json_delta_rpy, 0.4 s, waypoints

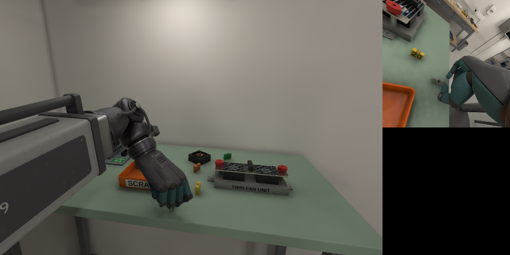R 537 -87 857, 0 0 -100, -21 -98 0, 4, tips 17 31 104, 18 64 105, 6 36 86, -8 31 79, -18 32 71. Base. Camera 172 -242 1157, 92 27 -27, 29 -96 2

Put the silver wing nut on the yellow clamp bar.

{"arm": {"position": {"x": 0.7, "y": 0.7, "z": -17.9}, "rotation": {"roll": 0.1, "pitch": -0.1, "yaw": 0.0}, "thumb": {"thumb_x": 0.0, "thumb_y": -0.4, "thumb_z": -0.4}, "index": {"index_x": -0.1, "index_y": 0.6, "index_z": 0.7}, "middle": {"middle_x": 0.8, "middle_y": -0.1, "middle_z": -0.2}, "ring": {"ring_x": 0.0, "ring_y": -0.2, "ring_z": -0.4}, "little": {"little_x": -0.2, "little_y": 0.4, "little_z": -0.1}}, "base": {"forward": -0.8, "left": 0.5, "turn_left": 0.0}}
